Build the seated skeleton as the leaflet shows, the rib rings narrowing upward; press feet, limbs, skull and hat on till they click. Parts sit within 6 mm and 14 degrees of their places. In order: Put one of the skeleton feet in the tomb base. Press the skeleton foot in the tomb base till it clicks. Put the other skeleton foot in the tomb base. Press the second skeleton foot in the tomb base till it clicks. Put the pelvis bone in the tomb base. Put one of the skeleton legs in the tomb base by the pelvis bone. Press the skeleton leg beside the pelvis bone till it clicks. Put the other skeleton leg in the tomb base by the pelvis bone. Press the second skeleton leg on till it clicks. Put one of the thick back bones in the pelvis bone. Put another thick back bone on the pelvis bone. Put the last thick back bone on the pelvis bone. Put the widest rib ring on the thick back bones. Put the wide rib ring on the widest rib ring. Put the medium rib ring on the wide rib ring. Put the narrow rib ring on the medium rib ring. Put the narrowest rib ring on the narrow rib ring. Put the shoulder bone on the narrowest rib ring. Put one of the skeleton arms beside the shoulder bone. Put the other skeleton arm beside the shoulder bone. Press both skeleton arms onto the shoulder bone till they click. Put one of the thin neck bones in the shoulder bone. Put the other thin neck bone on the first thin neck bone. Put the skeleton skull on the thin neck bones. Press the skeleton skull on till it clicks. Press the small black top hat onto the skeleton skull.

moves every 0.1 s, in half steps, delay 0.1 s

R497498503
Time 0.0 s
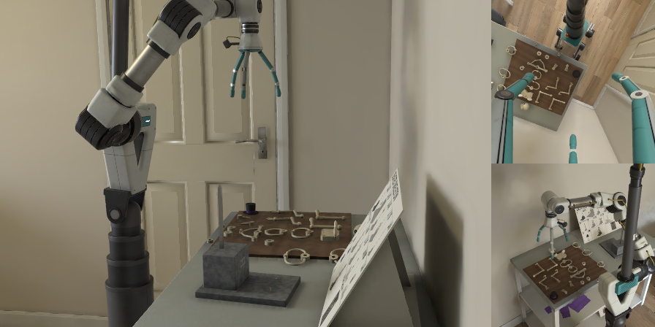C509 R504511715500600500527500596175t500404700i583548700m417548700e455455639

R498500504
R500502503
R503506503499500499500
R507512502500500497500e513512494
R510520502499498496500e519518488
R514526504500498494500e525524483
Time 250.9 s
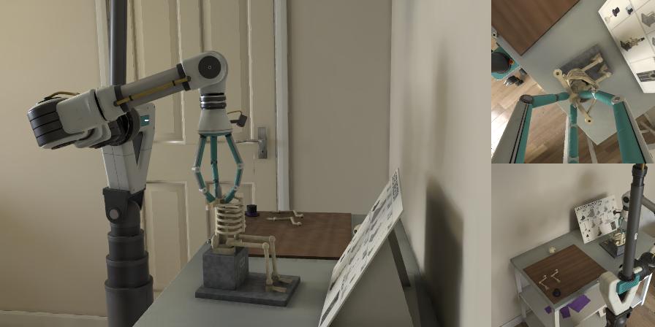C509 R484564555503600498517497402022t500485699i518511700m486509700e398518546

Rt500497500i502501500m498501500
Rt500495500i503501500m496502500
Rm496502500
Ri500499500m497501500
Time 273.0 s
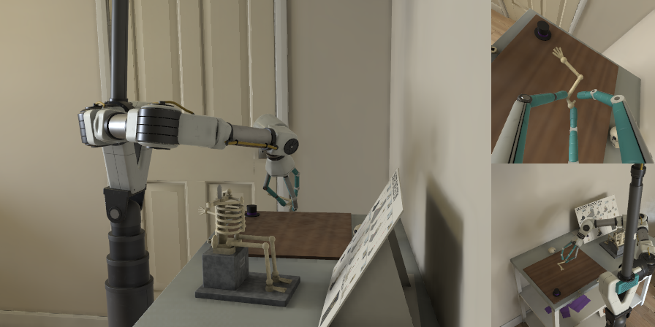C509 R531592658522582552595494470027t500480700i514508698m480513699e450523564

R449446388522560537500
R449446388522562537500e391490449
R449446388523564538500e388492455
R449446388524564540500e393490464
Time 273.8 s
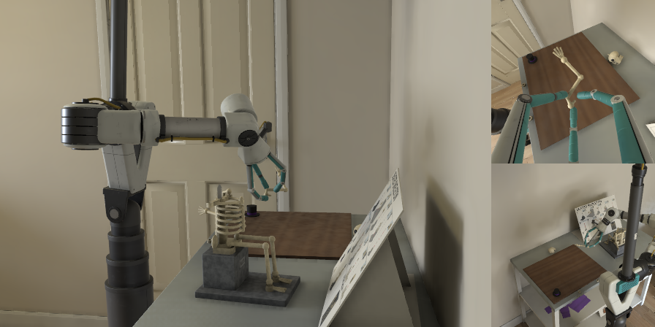C509 R514574618527578557540545420027t500480700i514508698m480513699e412520547

R450446389527564543500
R450446389528562544500
R450446389528562544500
R452446388530562546500
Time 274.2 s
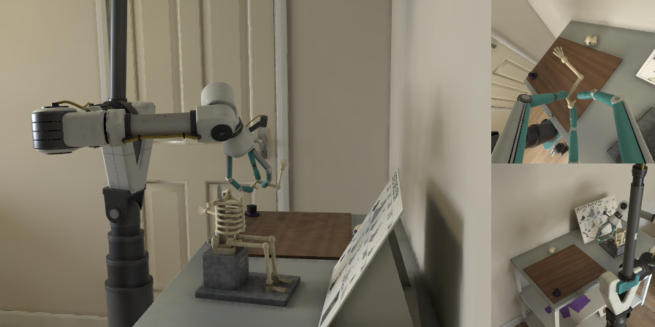C509 R506564598529575559495563423027t500480699i514508698m480513699e398521545

R450446386530562546500
R449446388530560546500
R449446388530558546500m505495499
R449444388528556544500
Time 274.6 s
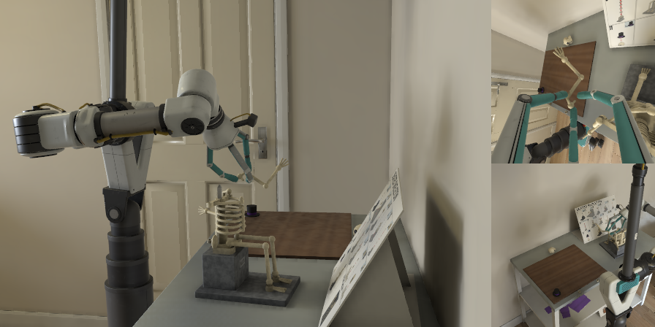C509 R498555578532572562451568446027t500480699i514508698m480513699e388523545

R449446388528556544500
R449448388528554544500
R449452388530552543500
R449464385529550541500
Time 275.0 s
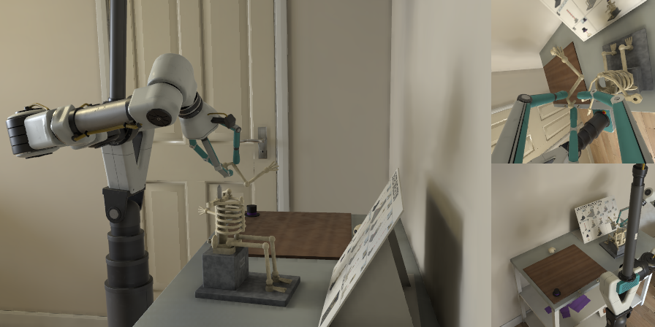C509 R489546557534570563421558479027t500480699i514508698m479513700e385523545

R449482385527548540500
R456516402526544538500
R469558434523540535500
R482582468519534531500
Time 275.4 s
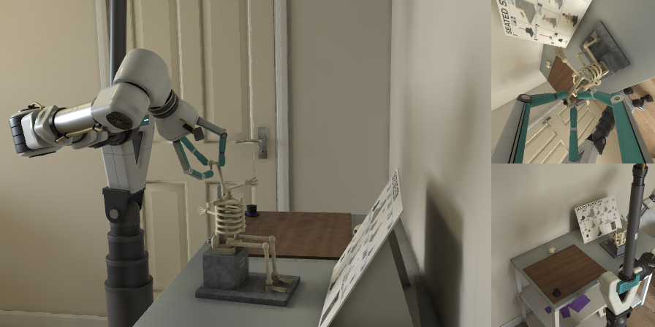C509 R481545538536567565408538512027t500480699i514508698m479513700e387522545

R491578490514524522500
R496554501508516512500
R500528506
Re501492499
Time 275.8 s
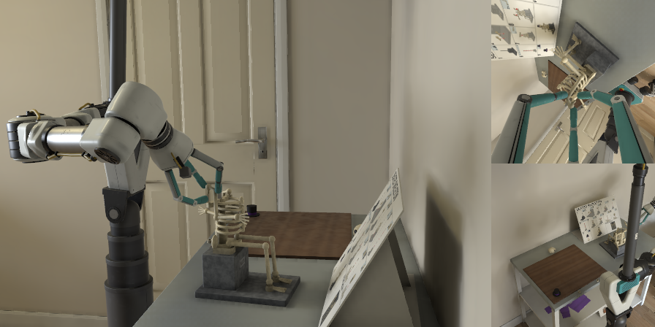C509 R480557535537566566407525528027t500480699i514508698m479513700e385525545

R498500504
hold
hold
hold
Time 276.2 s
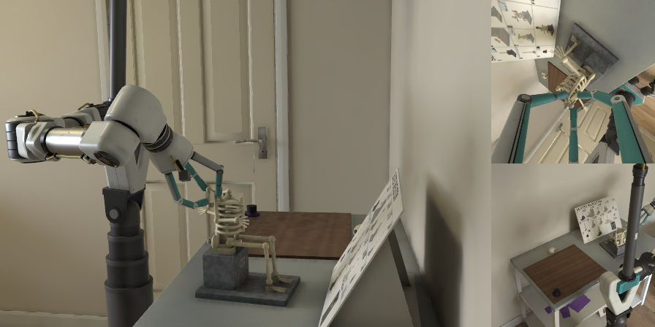C509 R480558535537566565407524529027t500480699i514508698m479513700e384525545

hold
R500504503505500490500m506495498
R499512501510500481500
R496518501508500482500
R497514503
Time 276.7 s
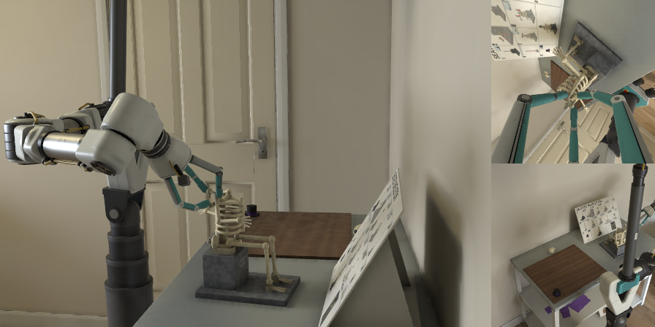C509 R480560535541561568409529529027t500480699i514508698m480514699e382526545

R498510504500500494500
R501506504
R498504504
R497502505
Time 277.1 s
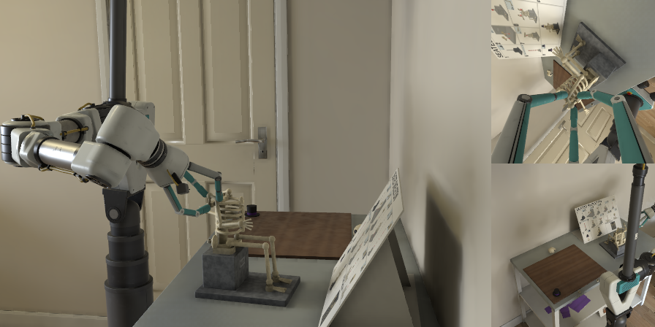C509 R481562535544559568410532530027t500480699i514508698m480514699e380528546

hold
R497500503
R499502501
R500504503
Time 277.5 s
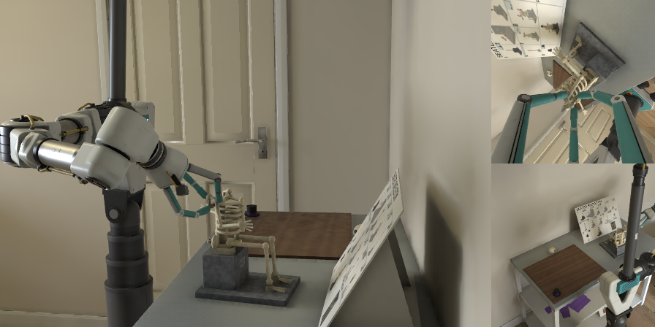C509 R480563535544559568410532530027t500480699i514508698m480514699e380528546

hold
R498500504
hold
hold
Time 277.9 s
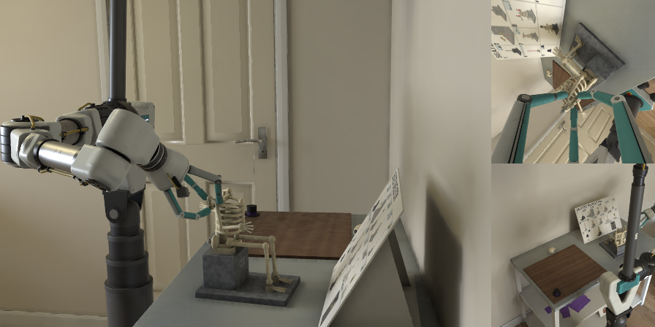C509 R480563535544559568410532530027t500480699i514508698m480514699e380528546

hold
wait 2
R498484504
R498472504
R498472504
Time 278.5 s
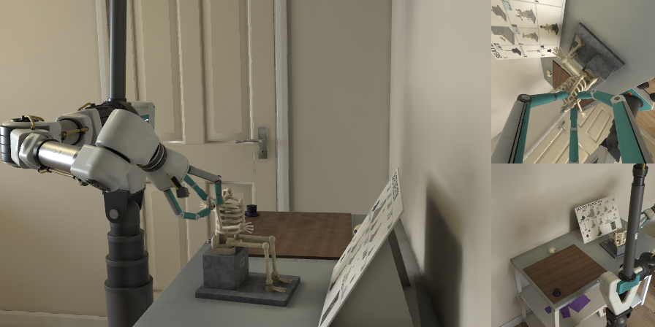C509 R480563535544559568410532530027t500480699i514508698m480514699e380528546

hold
hold
hold
hold
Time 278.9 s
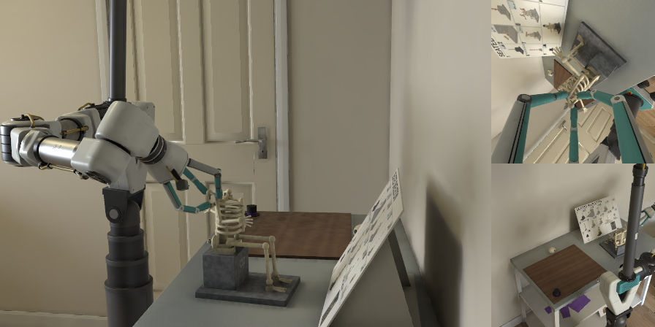C509 R480560535544559568410532530027t500480699i514508698m480514699e381527546

hold
hold
R500498506498500507500
R502500506499500511500
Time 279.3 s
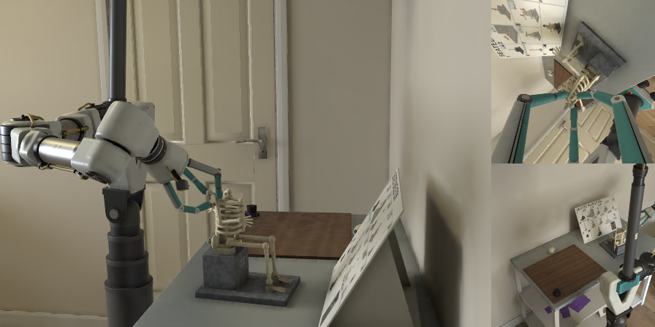C509 R480560535544559568410532530027t500480699i514508698m480514699e381527546

R502502506499500511500
R500504506
R498506504
R498504504
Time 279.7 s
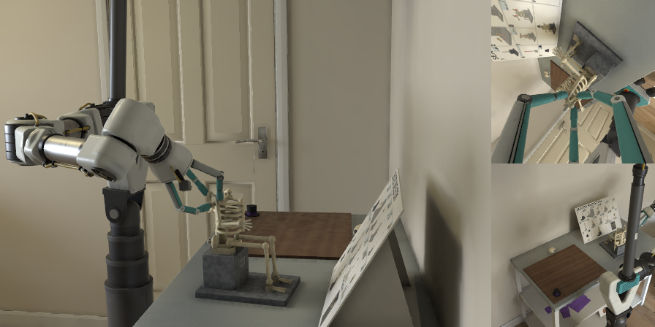C509 R481561536540562568408527530027t500480699i514508698m480514699e383527545

R498504504
hold
R496500504
hold
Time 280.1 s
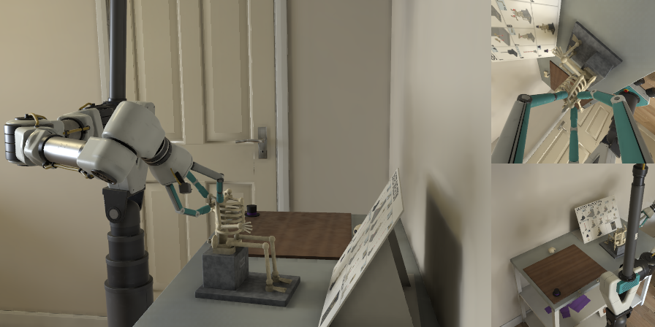C509 R481562536540562568408527530027t500480699i514508698m480514699e383527545

R497502503
R498504504
R500504503
hold
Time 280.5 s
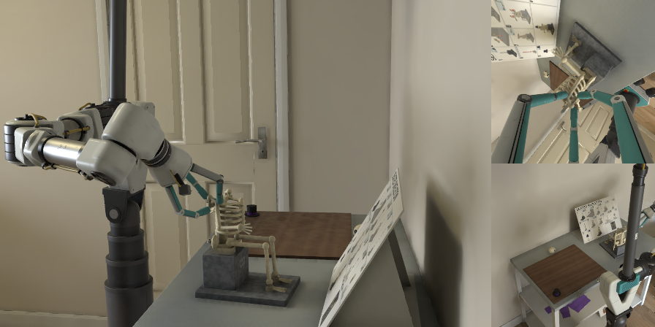C509 R481563536540562568408527530027t500480699i514508698m480514699e382527545

hold
R498498504
Rm505493498
hold
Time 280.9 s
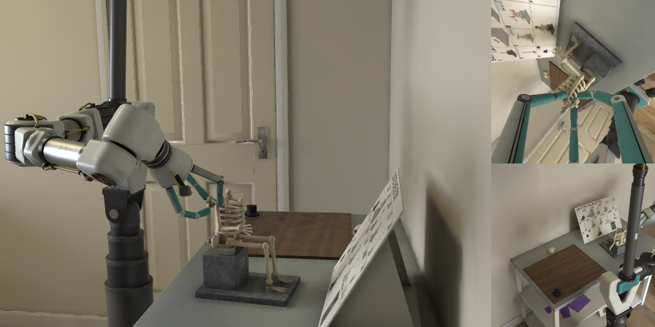C509 R481563536540562568408527530027t500480699i514508698m480514699e383527545

hold
hold
hold
Rt500502499m503496499
Rt500501500m501499500
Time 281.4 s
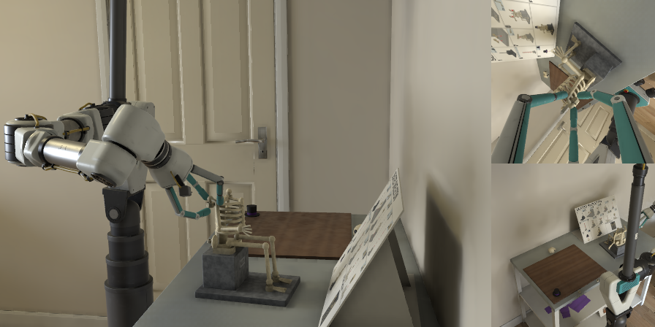C509 R481563536540562568408527530027t500480699i514508698m480513699e383527545

Rt500499500i501500500m499500500
Rt500499500i502501500m499501500
Rt500498500i503502500m498501500
Rt500497500i503502500m497501500
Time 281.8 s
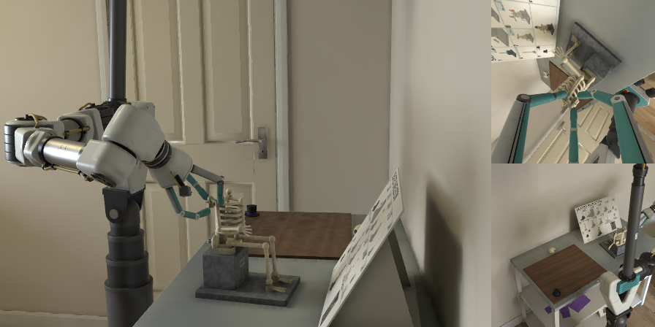C509 R481563536540562568408527530029t500479700i515508698m479514700e383527545

Rt500495500i505503501m497501500
Ri505503501m499500500
Ri504503501m501499500
Ri503502501
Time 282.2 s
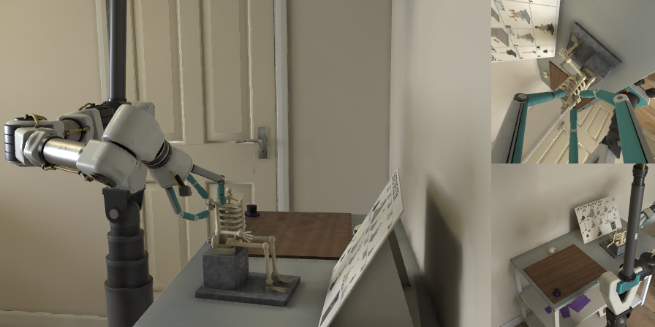C509 R481563536540562568408527530039t500474700i520511699m476515700e383527545

R497496503
Rm500499500
hold
R497496503
R496494501
R495490497
R492484491
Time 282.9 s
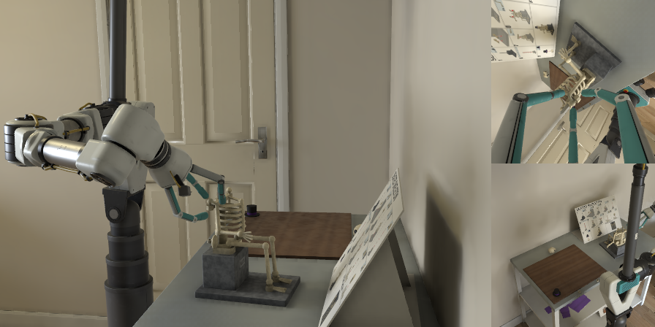C509 R480563535540562568408527530040t500474700i523513700m477513700e383527545

R487478482
R482470473
R475462469
R477460467
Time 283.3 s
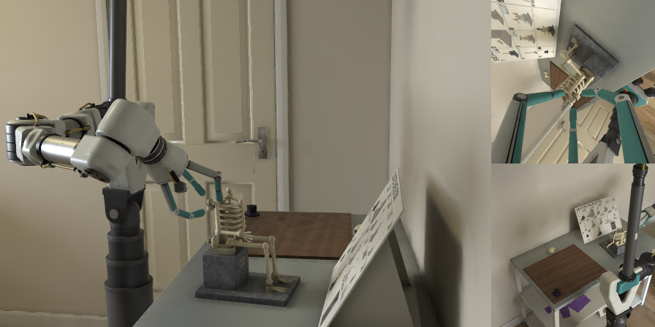C509 R479560532540562568408527530040t500474700i523513700m477513700e384527545

R478466472
R484474479
R489484491
hold
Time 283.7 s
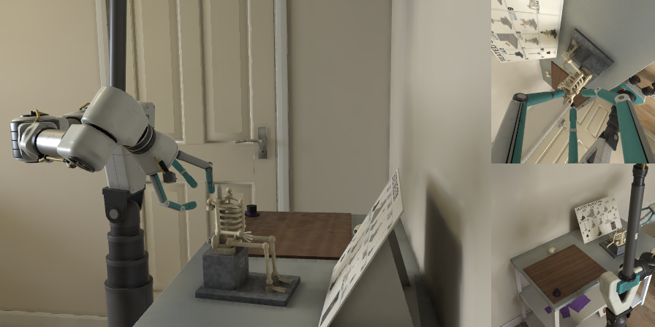C509 R475555526540562568408527530040t500474700i523513700m477513700e387525545

hold
hold
hold
R500494497487492498500t500496500i504502500m497502500
R502492493473486497500t500490500i509505500m492505500
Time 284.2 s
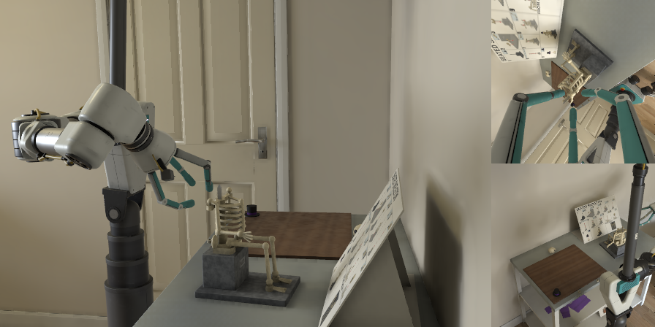C509 R475554526540562568408527530040t500474700i523513700m477513700e387525545

R503488492462478496500t500485500i513507500m487507500
R503486492455474497500t500484500i514508500m485508500
R502486490452470497500t500483500i515509500m485509500
R504488489451468498500t500483500i515509500m485509500
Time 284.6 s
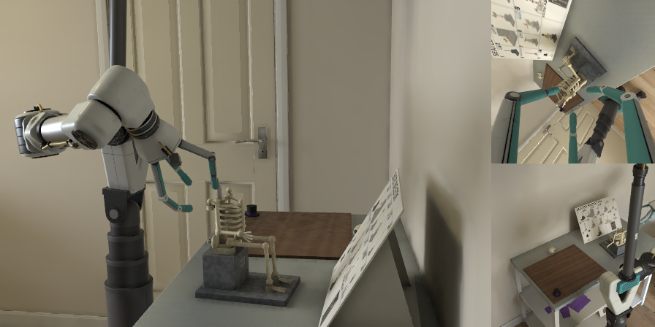C509 R475554523535573559407533514070t500458700i536520700m464520700e390522545

R503488492452466500500t500483500i516509500m485509500
R503488492454464503500t500483500i515509500m485509500
R503488492456462504500i511506500m489506500e522472504
R503490492457462506500e520470504
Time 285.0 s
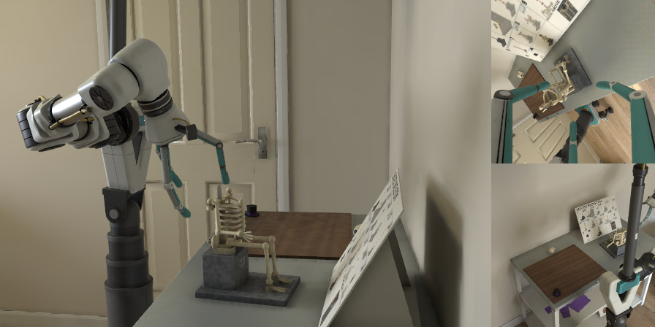C509 R475553520525587542407534485115t500436700i555532700m445532700e392518545

R503492492457462509500
R505496493458462510500
R503502495460460512500
R503508497461460513500
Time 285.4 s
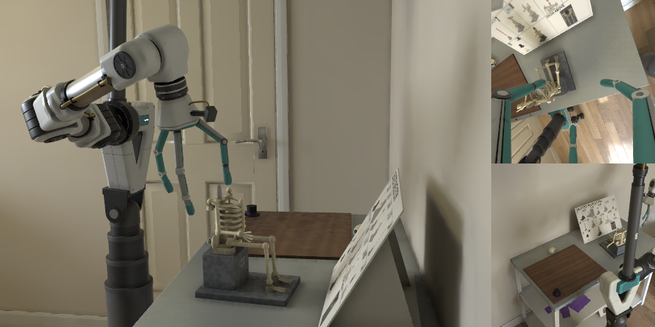C509 R475553516513597523413522457127t500430700i561535700m439535700e395514546

R503512500467464514500
R503514503472470514500
R501510504484480509500
R498504504491490505500
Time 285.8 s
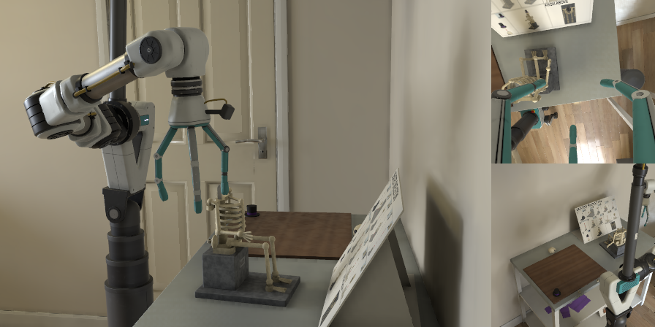C509 R475555514502600504424504436127t500430700i561535700m439535700e396512546

hold
hold
hold
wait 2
R498520504
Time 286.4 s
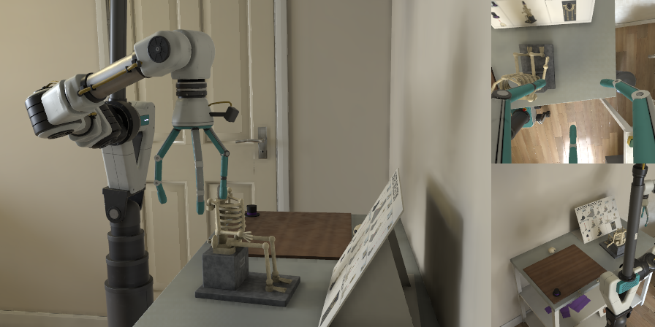C509 R475556514500600500427500432127t500430700i561535700m439535700e396512546

R498544504
R498564504
R498572504
R498572504
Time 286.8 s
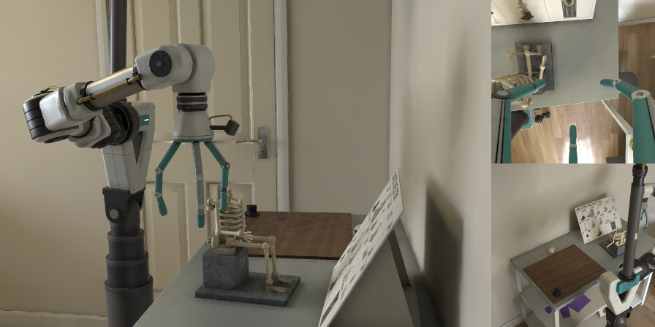C509 R475564514500600500427500432127t500430700i561535700m439535700e395514546

R500572506
R504564507
R510554515
R519532521
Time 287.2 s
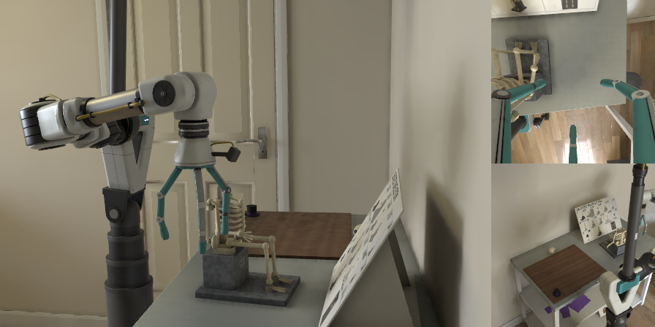C509 R476577514500600500427500432127t500430700i561535700m439535700e393519545

R524514527
R522500528
R517496525
R509496516
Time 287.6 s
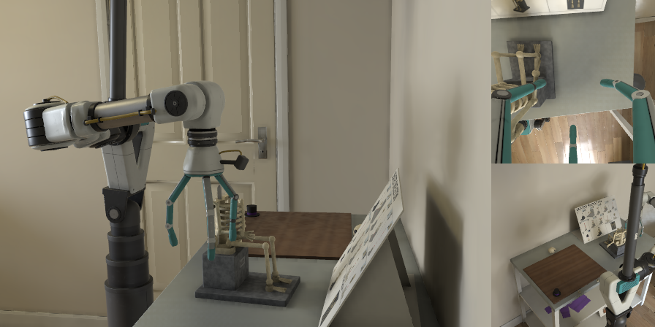C509 R480580518500600500426500432127t500430700i561535700m439535700e395519545

R502492509
R499474501
R496450496e508482503
R496420496e510472505
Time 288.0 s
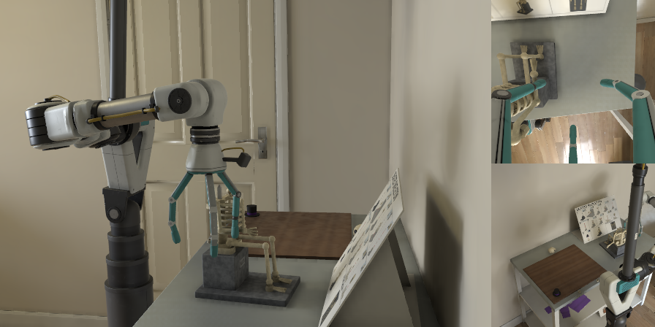C509 R480578519500600500426500432127t500430700i561535700m439535700e395519545

R497400500
R503396519
R511408543
R520440571
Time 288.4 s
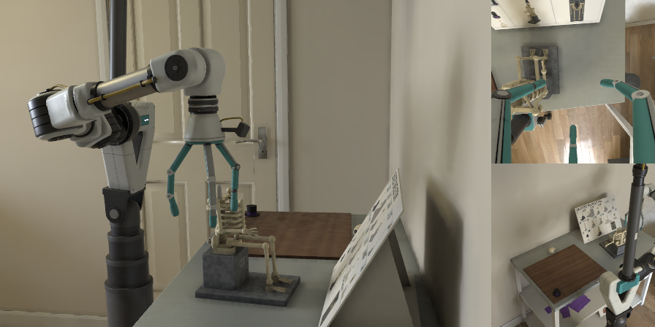C509 R481562520500600500426500432127t500430700i561535700m439535700e398514546

R528468592
R532490603
R533496607
R533498610e522490504
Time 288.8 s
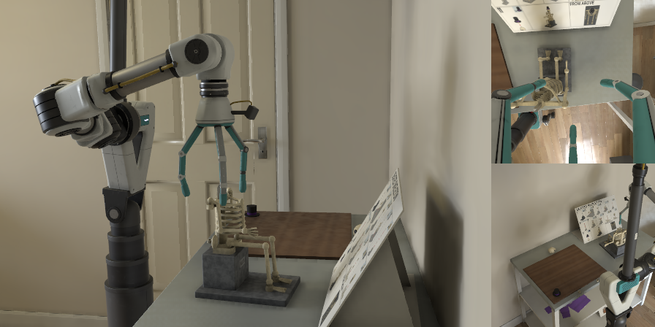C509 R486557535500600500426500432127t500430700i561535700m439535700e401511547

R532498608
R532496608
R533496607
R533498607
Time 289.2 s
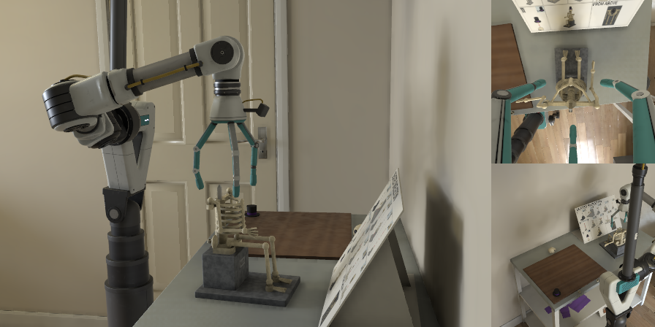C509 R491557553500600499426499432127t500430700i561535700m439535700e405509548

R532500608
R532504605e539486511
R529512597
R520532571
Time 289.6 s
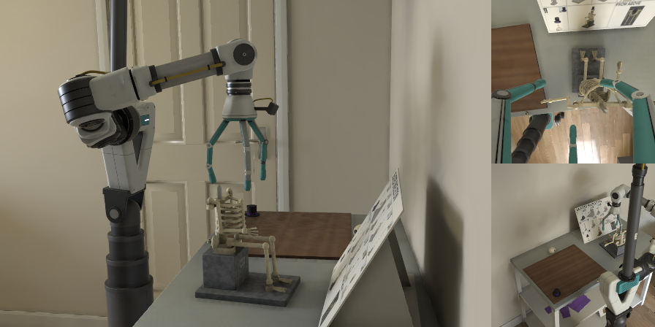C509 R497558571500600500427499432127t500430700i561535700m439535700e413506550

R510554542
R502570517
R500574506
R500574503
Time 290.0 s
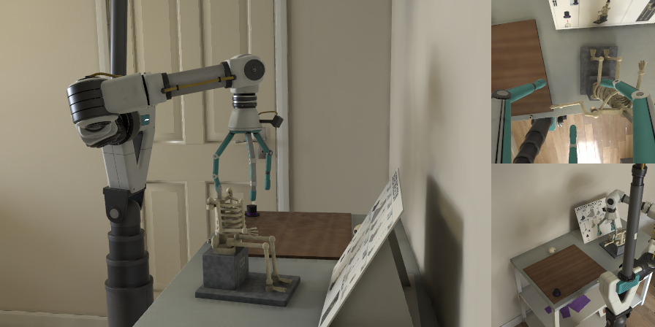C509 R500569578500600500426500432127t500430700i561535700m439535700e417509550

R503572503
R519554507
R538532509e532502509
R553512509
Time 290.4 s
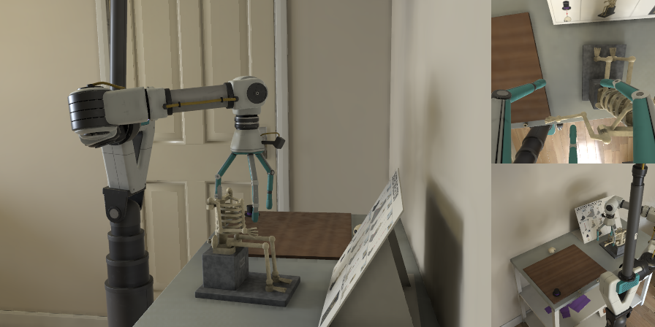C509 R501579578499600500426500432127t500430700i561535700m439535700e417512549

R561502502
R559498491
R557496479
R550496469
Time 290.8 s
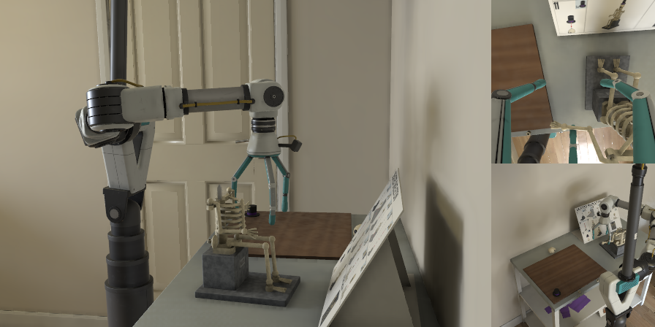C509 R512580578499600500426500432127t500430700i561535700m439535700e426511552

R543498462
R534498457
R524496452
R514496456
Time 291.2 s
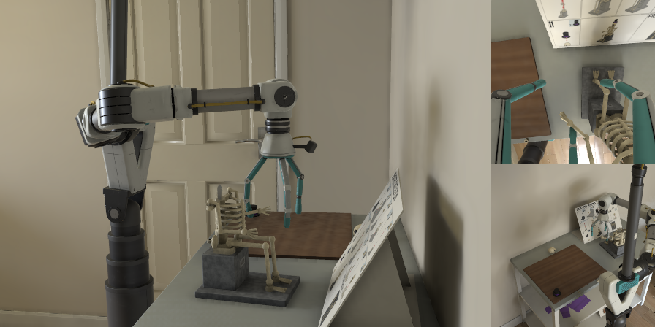C509 R519580571499600500427500432127t500430700i561535700m439535700e431511555

R507496459
R502498469
R499498474
hold
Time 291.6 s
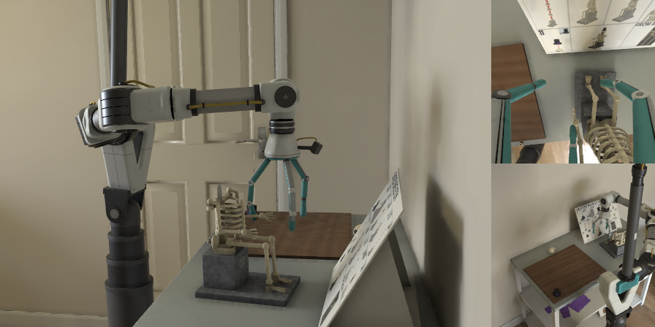C509 R521580564500600500427500432127t500430700i561535700m439535700e432511555

R498494494
R500476506
R501452510
R501424513e506468510
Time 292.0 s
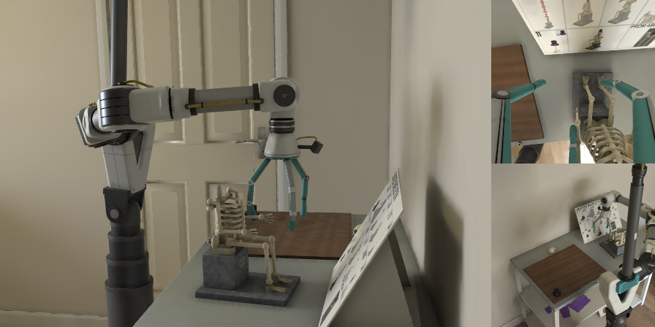C509 R521578562500600500426500432127t500430700i561535700m439535700e432511555

R499406511
R488400508
R474408504
R455434497
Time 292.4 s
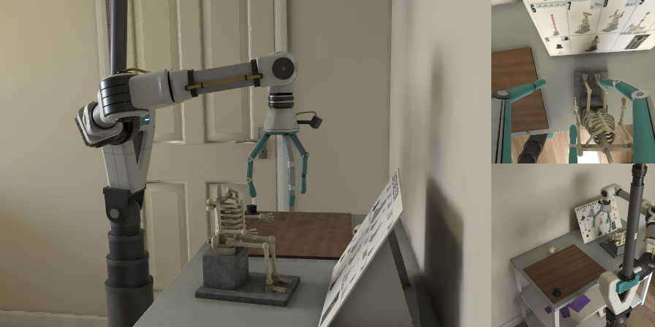C509 R521563564500600500426500432127t500430700i561535700m439535700e433505557

R438462493
R428484491
R427494493
R425498494
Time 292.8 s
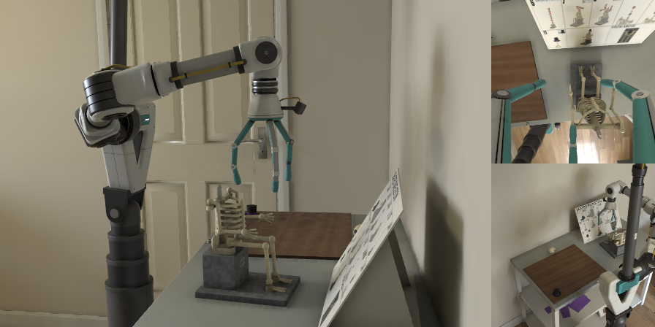C509 R510557562500600500426500432127t500430700i561535700m439535700e425504554

R425498494
R427498493
R427496493
R427498493
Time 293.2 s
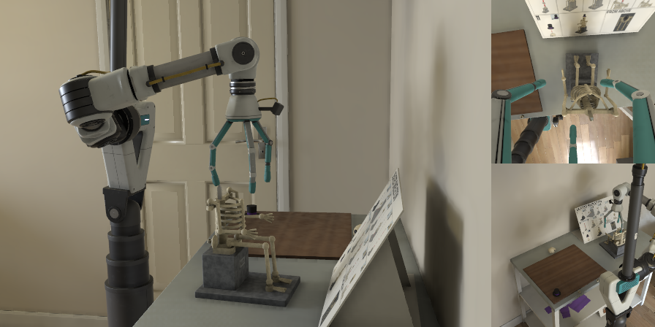C509 R498557560500600500427500432127t500430700i561535700m439535700e413507550

R427498493
R427498493
R430496493
R451496496
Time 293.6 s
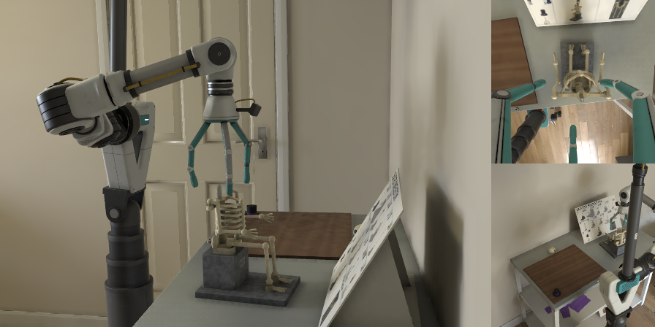C509 R484557558500600500426500432127t500430700i561535700m439535700e399511547

R473496500
hold
hold
hold
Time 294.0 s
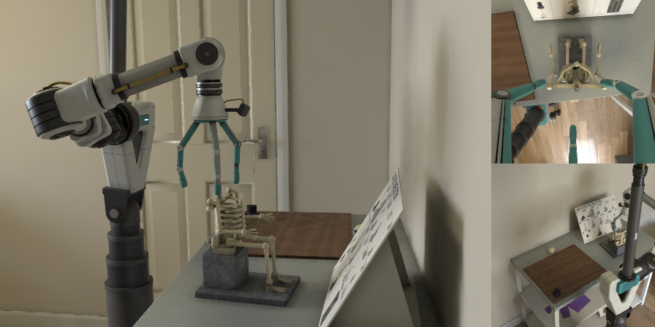C509 R481557558500600500427500432127t500430700i561535700m439535700e397512546

R482498500
R466498498
R466498498
R479496500
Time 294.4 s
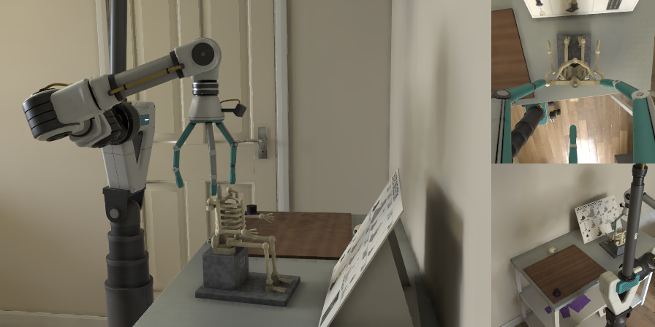C509 R477557557500600500426500432127t500430700i561535700m439535700e395513546

R491498502
hold
hold
hold
